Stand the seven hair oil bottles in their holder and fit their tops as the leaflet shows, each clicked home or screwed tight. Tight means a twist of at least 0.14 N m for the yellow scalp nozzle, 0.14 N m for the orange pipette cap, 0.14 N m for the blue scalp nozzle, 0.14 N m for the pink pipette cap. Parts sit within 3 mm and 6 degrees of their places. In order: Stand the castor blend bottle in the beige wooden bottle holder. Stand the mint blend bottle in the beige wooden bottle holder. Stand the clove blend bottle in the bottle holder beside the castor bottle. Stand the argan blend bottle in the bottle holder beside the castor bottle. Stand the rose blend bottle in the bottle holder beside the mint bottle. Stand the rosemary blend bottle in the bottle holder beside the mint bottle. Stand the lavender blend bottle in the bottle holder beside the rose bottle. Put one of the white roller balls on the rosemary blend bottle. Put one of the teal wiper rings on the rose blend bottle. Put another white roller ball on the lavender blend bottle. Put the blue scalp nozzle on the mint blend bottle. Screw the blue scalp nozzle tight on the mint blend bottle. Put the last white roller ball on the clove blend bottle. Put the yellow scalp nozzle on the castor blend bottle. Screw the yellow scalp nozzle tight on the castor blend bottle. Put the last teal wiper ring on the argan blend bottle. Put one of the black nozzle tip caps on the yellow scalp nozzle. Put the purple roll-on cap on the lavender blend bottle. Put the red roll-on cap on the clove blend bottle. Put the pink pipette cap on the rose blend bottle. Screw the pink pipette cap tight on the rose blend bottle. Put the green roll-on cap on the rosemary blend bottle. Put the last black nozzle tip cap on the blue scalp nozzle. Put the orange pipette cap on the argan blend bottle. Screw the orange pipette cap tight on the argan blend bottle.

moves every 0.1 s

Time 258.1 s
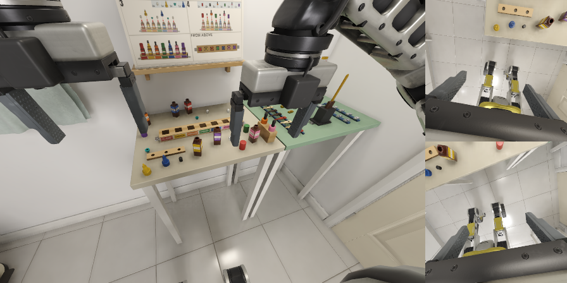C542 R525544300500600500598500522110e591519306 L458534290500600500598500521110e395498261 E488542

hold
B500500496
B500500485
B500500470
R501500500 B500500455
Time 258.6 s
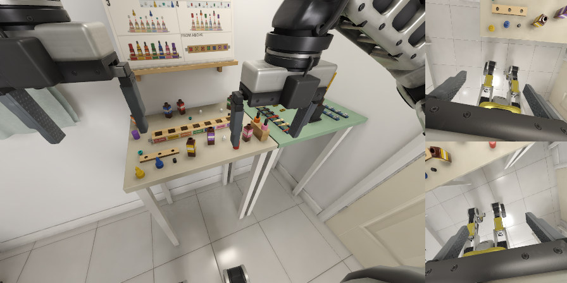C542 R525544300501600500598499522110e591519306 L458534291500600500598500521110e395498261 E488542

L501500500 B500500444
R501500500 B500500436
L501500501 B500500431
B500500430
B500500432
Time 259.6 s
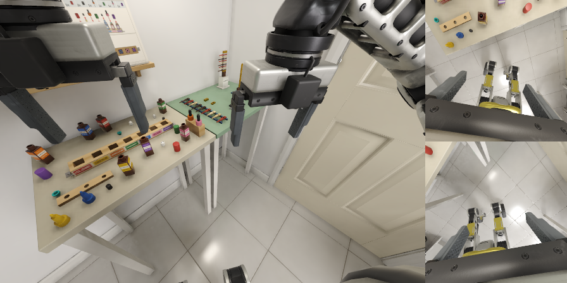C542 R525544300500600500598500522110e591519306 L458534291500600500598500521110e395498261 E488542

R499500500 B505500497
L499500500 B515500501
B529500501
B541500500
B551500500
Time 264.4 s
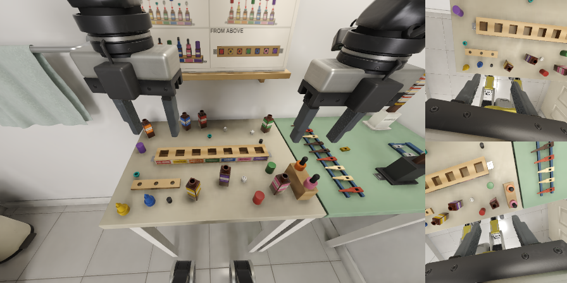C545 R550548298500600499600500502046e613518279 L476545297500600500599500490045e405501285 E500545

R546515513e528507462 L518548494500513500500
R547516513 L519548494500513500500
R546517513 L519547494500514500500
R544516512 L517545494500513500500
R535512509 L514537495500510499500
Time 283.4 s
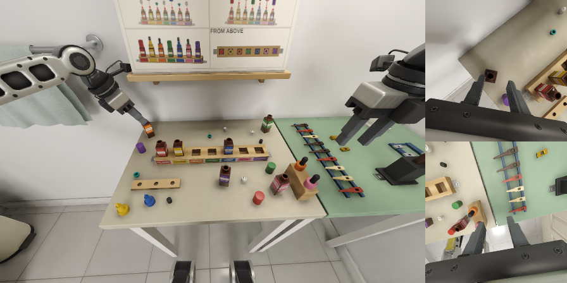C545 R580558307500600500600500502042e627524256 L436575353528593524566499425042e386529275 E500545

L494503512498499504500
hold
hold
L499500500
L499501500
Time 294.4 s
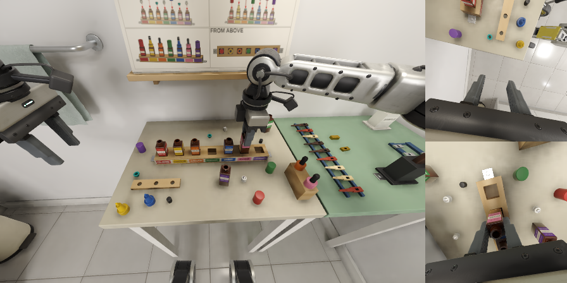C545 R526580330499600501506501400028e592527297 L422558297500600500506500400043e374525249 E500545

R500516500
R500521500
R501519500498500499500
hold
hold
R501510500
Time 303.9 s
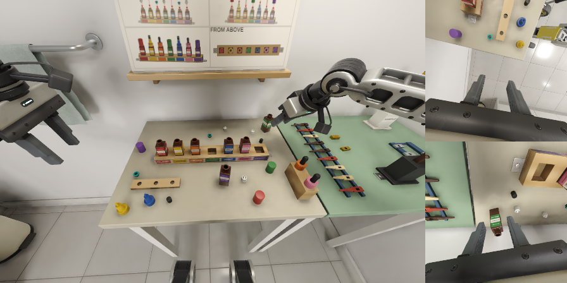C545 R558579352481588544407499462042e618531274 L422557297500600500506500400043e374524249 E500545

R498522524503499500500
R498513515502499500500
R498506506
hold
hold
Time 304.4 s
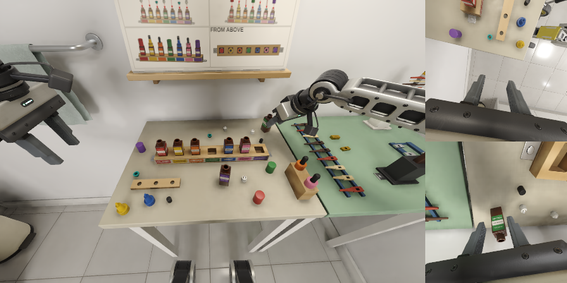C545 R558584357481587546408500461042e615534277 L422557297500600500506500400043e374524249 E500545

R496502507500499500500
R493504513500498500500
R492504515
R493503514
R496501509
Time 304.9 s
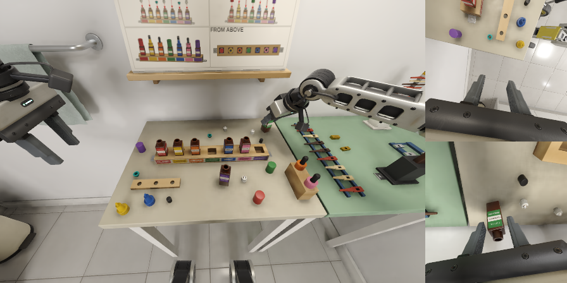C545 R554586364480587545408500460042e611535282 L422557297500600500506500400043e374524249 E500545

hold
R500500500
R500500500500500500460
R500500500500500500460
R500500500500500500463
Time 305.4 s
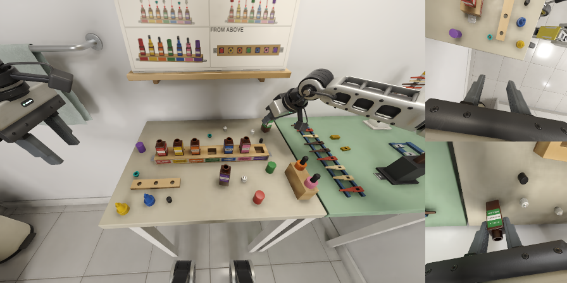C545 R554586364480587545408500460028e611535283 L422557297500600500506500400043e374524249 E500545

hold
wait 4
R503491492e505493495
R505482484501500500500e512489487
R506470476
R505463471501499501500
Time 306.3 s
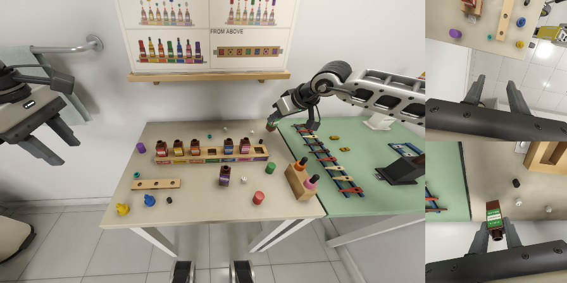C545 R556577356480586547408500460028e615532278 L422558297500600500506500400043e374524248 E500545

R498461468501495501500
R489465466500489500500
R474474468499480499500
R460483470498472499500
R453488472497468498500
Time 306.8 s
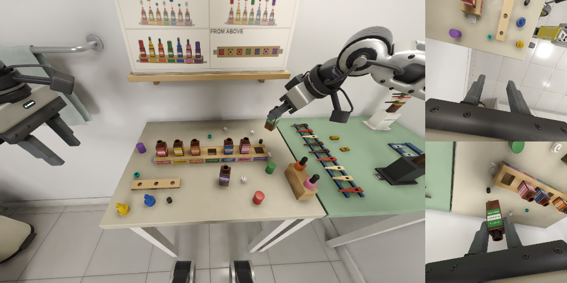C545 R544562339466587536428500431028e619528273 L422558297500600500506500400043e374524248 E500545

R452490472498467498500
R452491472499467498500e482492522
R453491472498468498500
R454491472498468498500
R455494475499469498500
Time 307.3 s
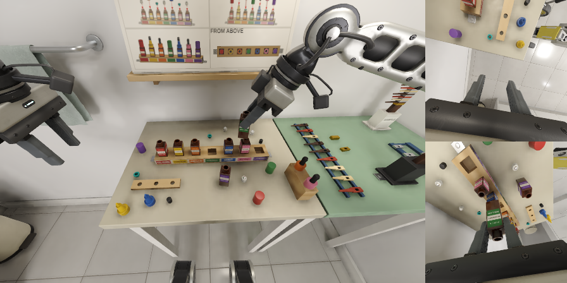C545 R518557323456589508482500402028e608524286 L422558297500600500506500400043e374524248 E500545

R457507485500474500500
R460522497500481502500
R469533509500490503500
R478538517500497504500
R485533517500500504500
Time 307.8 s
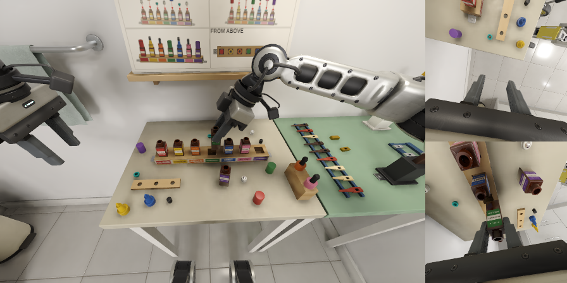C545 R500572325452587496507499400028e593532296 L422558297500600500506500400043e374524248 E500545

R490524512
R496512507501501501500
hold
hold
hold
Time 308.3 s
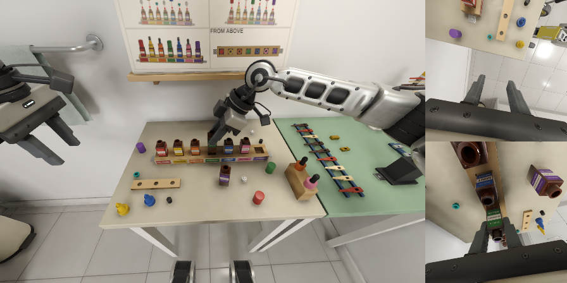C545 R499576327450587497506500400028e591536297 L422558297500600500506500400043e374524248 E500545

R500505500
R499511500
R499514500
R500513500
R500513499
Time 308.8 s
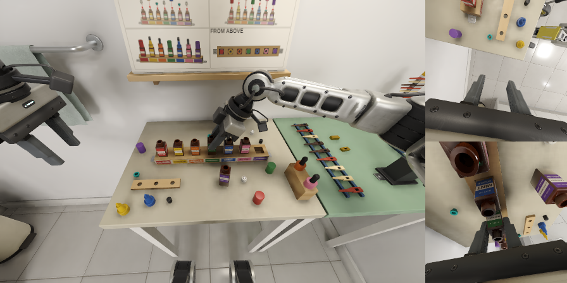C545 R498583327450587497506500400028e591538297 L422558297500600500506500400043e374524248 E500545

R500511500
R500506500
hold
hold
R500500500500500500514
hold
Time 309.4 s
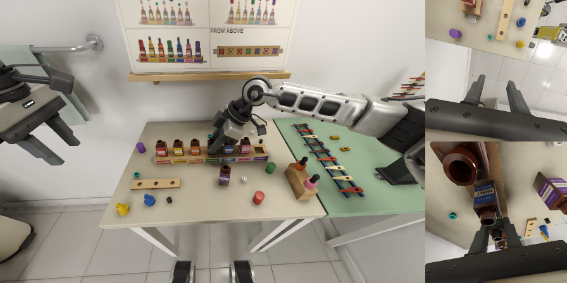C545 R498585327450587497506500400029e591540297 L422558297500600500506500400043e374524248 E500545

hold
hold
R501496500
R504489500
R506482500
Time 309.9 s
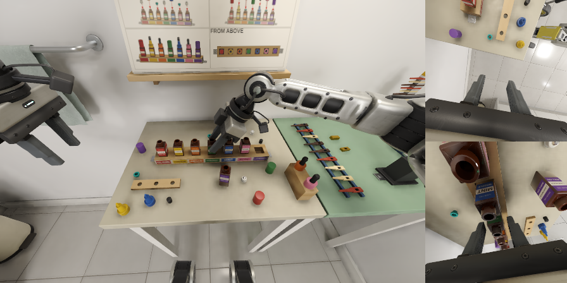C545 R499582327450587497506500400042e592539297 L422558297500600500506500400043e374524248 E500545

R507479500
R507482496500502497500e504486499
R508487489500504492500e500481501
R507493482500505488500e498481502
R507499476499507485500e492480504
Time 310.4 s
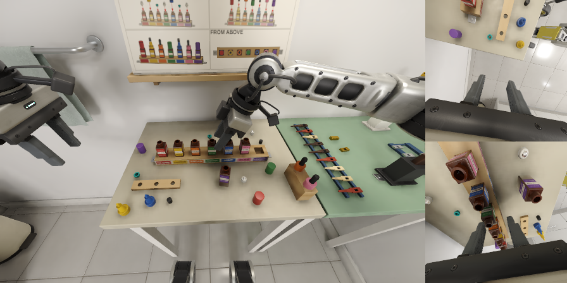C545 R504575321462593500500500400042e593531297 L422558297500600500506500400043e374524248 E500545

R508502468498509481500e488480506
R510503461497511477500e481477508
R510503463498511478500e476479509
R508503471498509483500
R506502482498505489500
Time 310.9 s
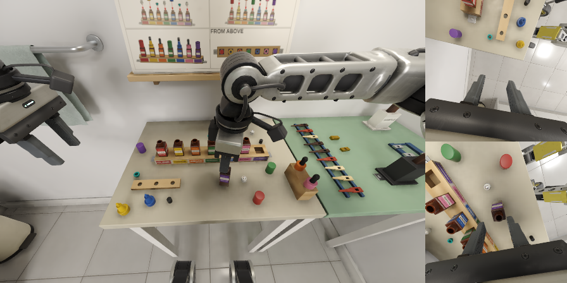C545 R508576305496600501482501402042e583520300 L423558297500600500506500400043e374524249 E500545

R503501492498502495500
hold
hold
R500511500500499500500
R500522500500498500500
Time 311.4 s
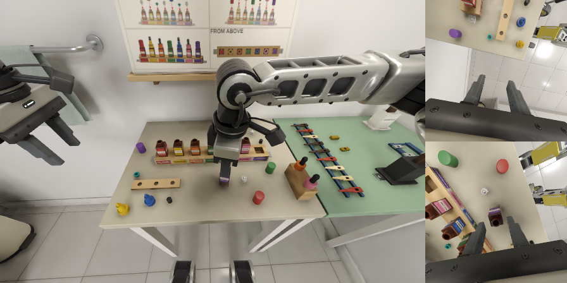C545 R509579303500600500481500402042e582520301 L422558297500600500506500400043e374524249 E500545

R500526500
R500523500
R500513500
R500504500
hold
R500500500500500500460
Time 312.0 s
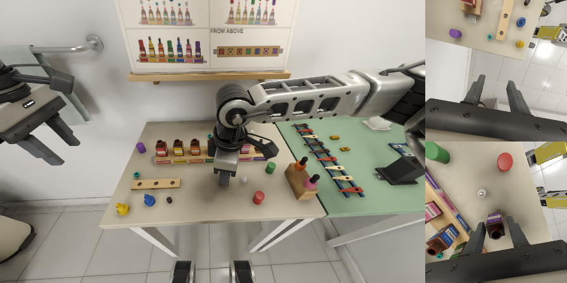C545 R509587303500600500482500402042e581525302 L422558297500600500506500400043e374524248 E500545

R500500501500500500460
R500500501500500500460
R500500500
hold
R500500500500500500473
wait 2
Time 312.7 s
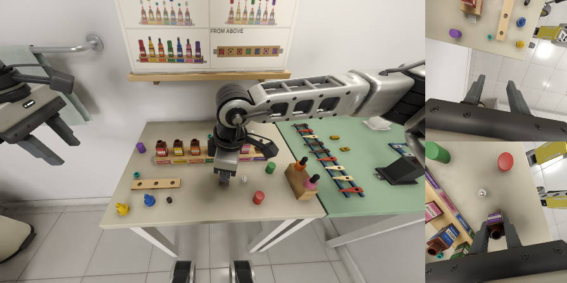C545 R509587303500600500482500402027e581525302 L422558297500600500506500400043e374524248 E500545

R501489502501500506500
R506480506502499510500
R522480513501495508500
R537486521500491503500
R545490525500488496500
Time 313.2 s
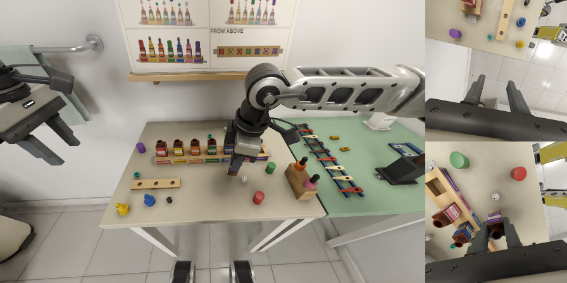C545 R518580309489599501489500401027e595525295 L422558297500600500506500400043e374524248 E500545

R546492527500487491500
R542495532500490491500
R535497536500493494500
R525499533e502497498
R514500525
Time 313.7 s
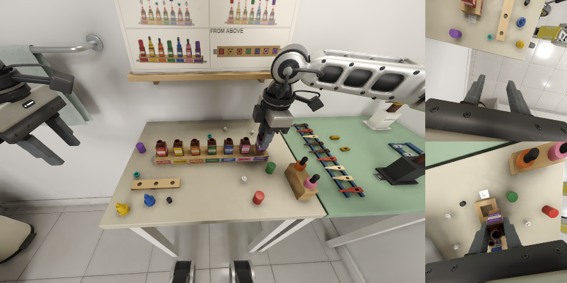C545 R539577326500600499506499400027e601523291 L422558297500600500506500400043e374524248 E500545

R506500514
hold
hold
hold
R499506500
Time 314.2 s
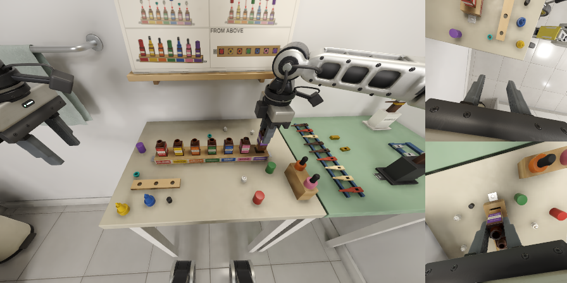C545 R540577330500600500506500400027e601523291 L422558297500600500506500400043e374524248 E500545

R499512500500499501500
R500514500
R500513500
R500512500
R500511500
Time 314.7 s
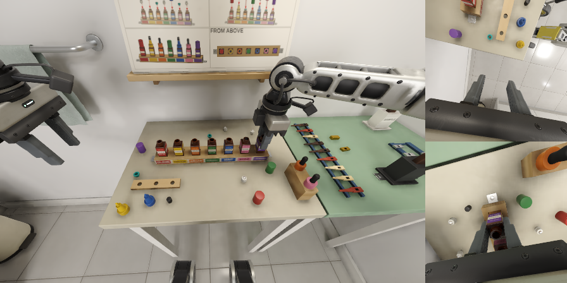C545 R540584330500600500506500400027e601526291 L422558297500600500506500400043e374524248 E500545

R500506500
R500502500
hold
hold
R500501500500500500515
hold
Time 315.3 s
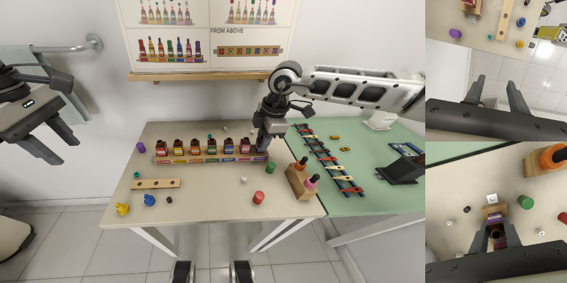C545 R540586330500600500506500400041e601527291 L422558297500600500506500400043e374524249 E500545

hold
hold
R500493500
R500481500
R496469496501497498488
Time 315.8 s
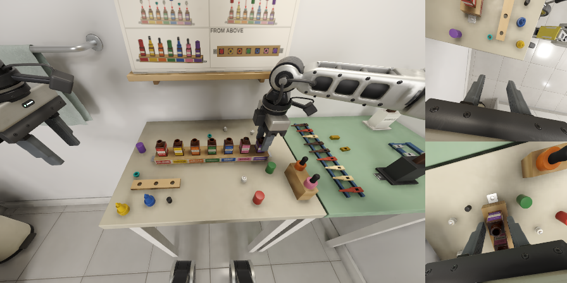C545 R540582330499600500506500400042e601525291 L422558297500600500506500400043e374524248 E500545

R489462488501492494500
R480461482501486490500
R472464480502480487500
R468479492504478484500e457475518
R466500514506479483500
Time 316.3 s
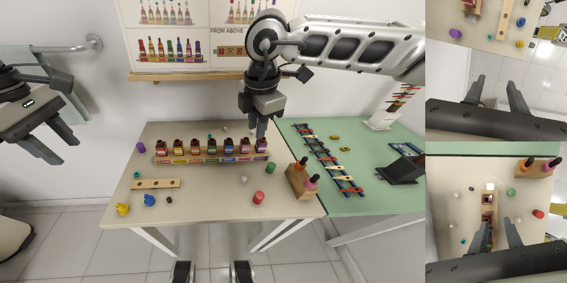C545 R530564322516599506531500405030e587513297 L422558297500600500506500400043e374524249 E500545

R467515531507480483500
R469521538508482485500
R473524541509484487500
R478526543511484487500
R486529545512486487500
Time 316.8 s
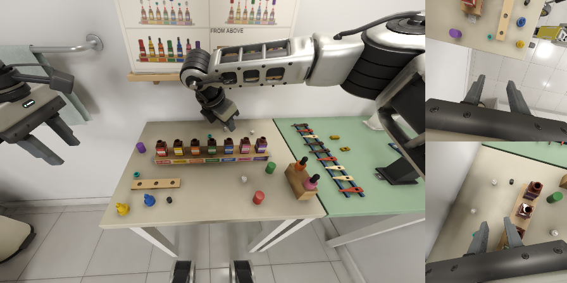C545 R512575342539586532564499423030e559515304 L422558297500600500506500400043e374524249 E500545

R496531546512489488500
R503528541511491490500
R504522531509493493500
R503514519506496496500
R502507509
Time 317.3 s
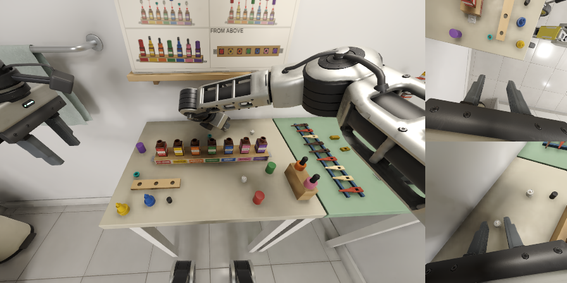C545 R511587360547572552574500433030e548524305 L422558297500600500506500400043e374524248 E500545

hold
hold
R501500500
R502503501
R503508502
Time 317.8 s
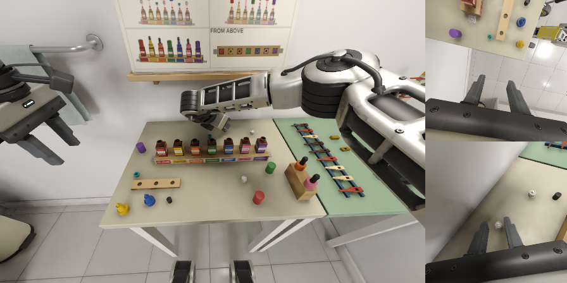C545 R512588362547571553575500434030e548524305 L422558297500600500506500400043e374524249 E500545

R504512503
R504512504
R503509503
R501504501
hold
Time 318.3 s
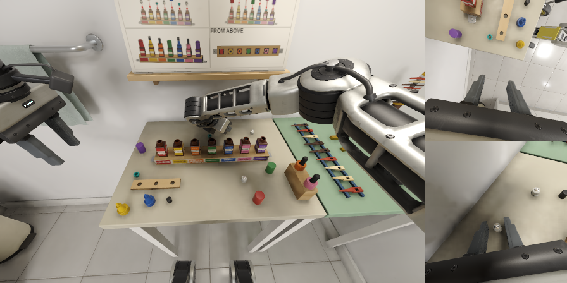C545 R514593363547571553575500434030e549527305 L422558297500600500506500400043e374524248 E500545

R500501500500500500470
hold
R500500500
hold
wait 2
R501489497
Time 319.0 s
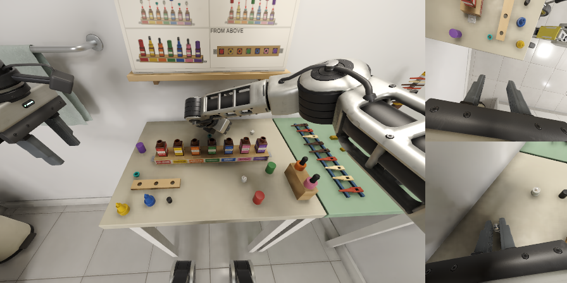C545 R514593363547571553575500434014e549527305 L422558297500600500506500400043e374524248 E500545

R501476494499500501500
R501465487498499502500
R501460479496498502500
R496463469495491504500
R490472462493482505500
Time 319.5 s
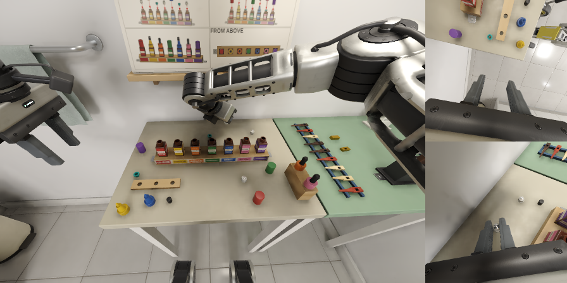C545 R513576354540575552579501439014e558514304 L422558297500600500506500400043e374524248 E500545

R484483456492474504500
R479492453491469504500
R477496451490466503500
R477497456490466502500
R481499478492475501500
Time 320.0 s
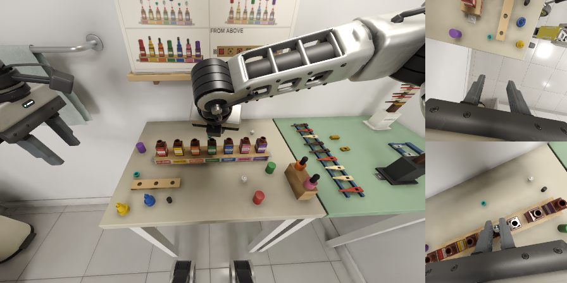C545 R503570329504586551600500492014e572508301 L422558297500600500506500400043e374524249 E500545

R486500501495485500500
R492502507497493500500
hold
R500500500
hold
hold
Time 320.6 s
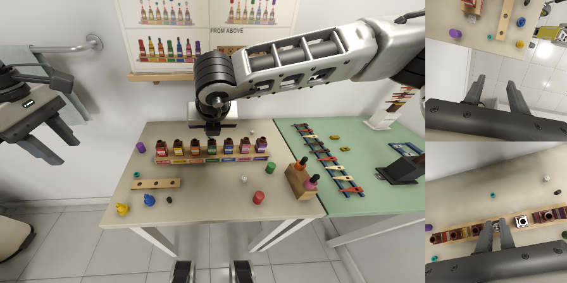C545 R499570329497588547600500506014e572509301 L422558297500600500506500400043e374524248 E500545

R500505500
R501509501
R501508501
R500504501
R500502501
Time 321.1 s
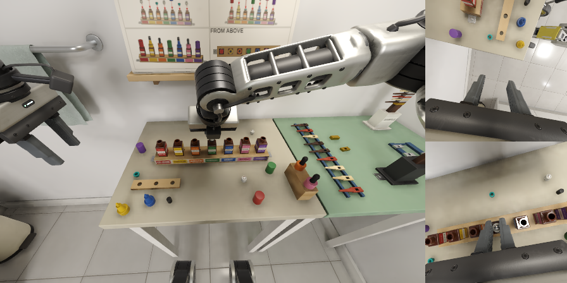C545 R499573330497588547600500506014e572511302 L422558297500600500506500400043e374524248 E500545

R500501503
R500500503
R500500502501500500500
R500500500508500501500
R500500497516500501500
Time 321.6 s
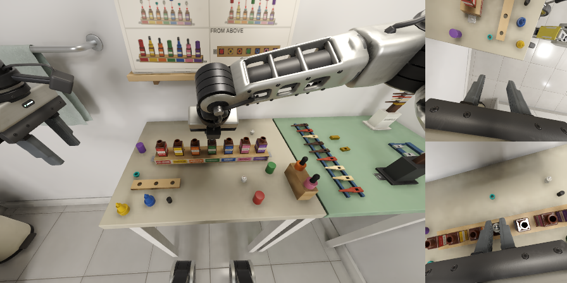C545 R499573331497587549600500506014e572511302 L422558297500600500506500400043e374524248 E500545

R500500495519500501500
R499501495518500501500
R500505498511500500500
R500507499
R500505500
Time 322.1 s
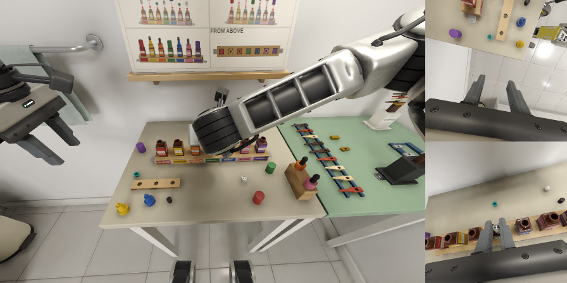C545 R499574329496570571600500506014e569511303 L422558297500600500506500400043e374524249 E500545

hold
hold
R500503499498500500514
R500501499498500500516
hold
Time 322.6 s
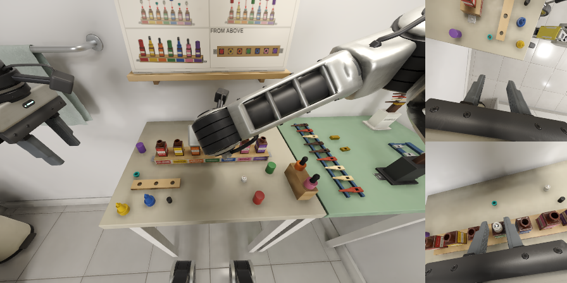C545 R499575329496571571600500506030e569511302 L422558297500600500506500400043e374524248 E500545

R500497500
R500490496499500500500
R500484495497500500500
R498492510490500500500
R496507529484500499500
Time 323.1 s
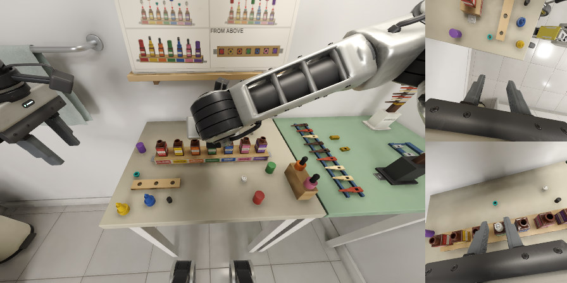C545 R499570330496576565600500506030e570509302 L422558297500600500506500400043e374524249 E500545

R496522536486500499500
R497531535492500500500
R498535534496500500500
R498535533497499500500
R499529526497499500500
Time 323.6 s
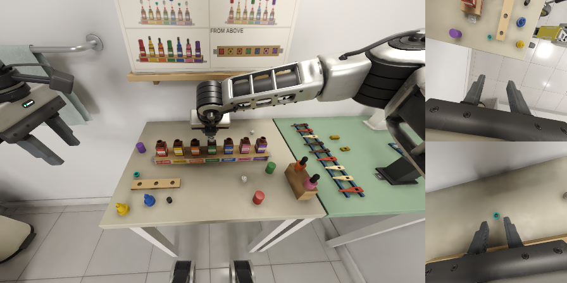C545 R497586349497586552600500506030e567520305 L422558297500600500506500400043e374524248 E500545

R499520518498500500500
R499510509
hold
R500500500
hold
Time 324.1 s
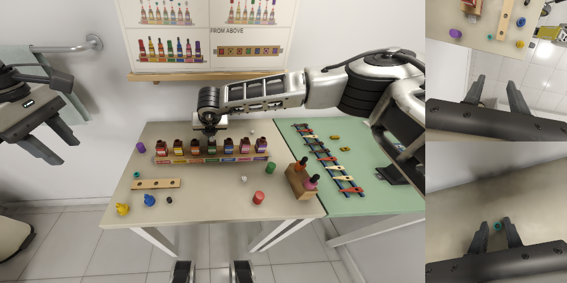C545 R497592354497587550600500506030e565524305 L422558297500600500506500400043e374524249 E500545

R500501500
R500506501
R499510503
R499508502
R500503501
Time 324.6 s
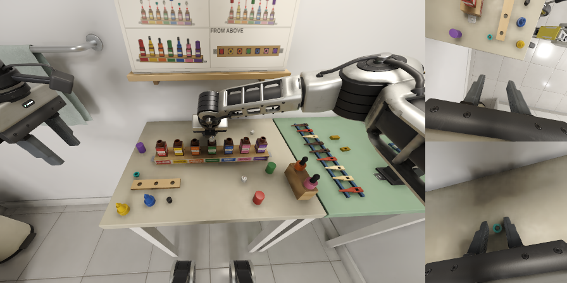C545 R497595354497587550600500506030e564525305 L422558297500600500506500400043e374524248 E500545

hold
R500500500500500500470
hold
hold
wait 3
R501490498
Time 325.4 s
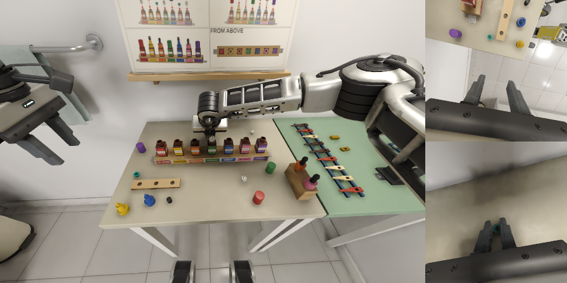C545 R497595354497587550600500506016e564525305 L422558297500600500506500400043e374524249 E500545

R504479496499500500500
R508469490498500500500
R512463484496500500500
R517462480495500499500
R521465477494500499500
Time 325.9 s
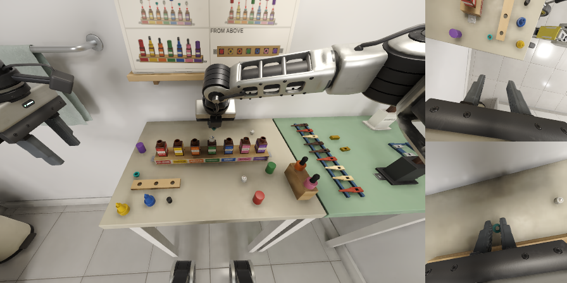C545 R502578348497589546600500506016e572516303 L422558297500600500506500400043e374524248 E500545

R527474474492500499500
R534484472490500499500
R538493473489500499500
R539499475488500499500e533498484
R532504483490500500500e526500486
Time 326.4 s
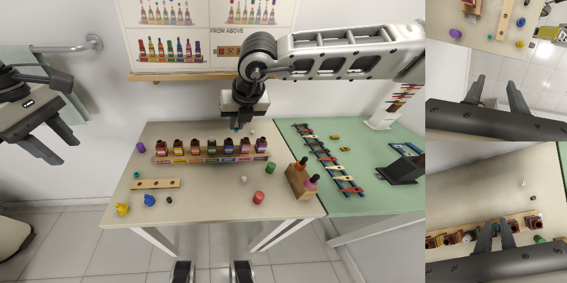C545 R520570334498596529600500507016e590511295 L422558297500600500506500400043e374524248 E500545

R523506490492501500500e518504491
R513505496
hold
R500501500500500499500
hold
